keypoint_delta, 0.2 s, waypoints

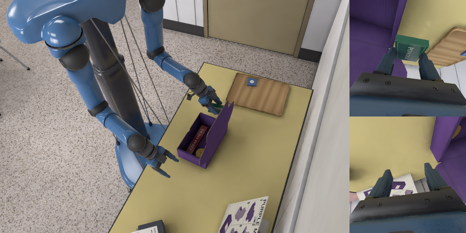R -157 1291 637, 55 82 -16, 49 -17 85, 72. L 82 1294 967, 53 84 -15, 34 -4 94, 54. Base. Camera 2189, -9 81 58, 99 11 0

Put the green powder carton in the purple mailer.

R500500500 L481524422507497463490493481 B500500500
